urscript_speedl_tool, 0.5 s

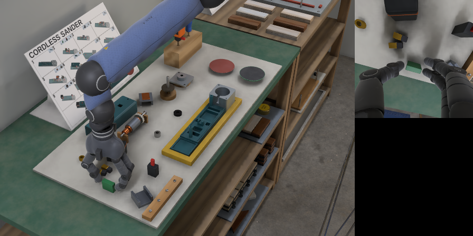R -207 1111 1076, 0 100 0, 96 0 -28, 47, tips 0 -36 177, 15 34 178, -15 34 178. Base. Camera 1158, 0 63 77, 100 0 0

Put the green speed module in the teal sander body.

speedl(in_tool([0.000, 0.000, 0.001, 0.00, 0.00, 0.00]), a=5)
rq_move(194)
set_thumb([0.000, 0.012, 0.000])
set_index([0.000, 0.000, 0.000])
set_middle([0.000, -0.013, 0.000])
set_base([0.000, 0.000, 0.000])
